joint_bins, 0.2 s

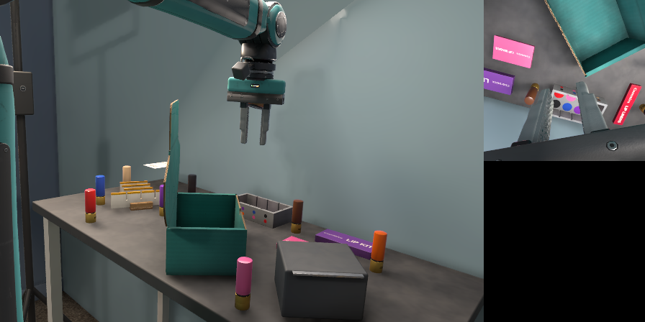R joints -11 -5 99 0 86 -19, 598 104 221, 0 0 -100, -50 87 0, 28. Base. Camera -28 -395 329, 75 63 -19, 65 -76 6

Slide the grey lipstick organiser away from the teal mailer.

124 133 130 127 122 104 66 128 128 128
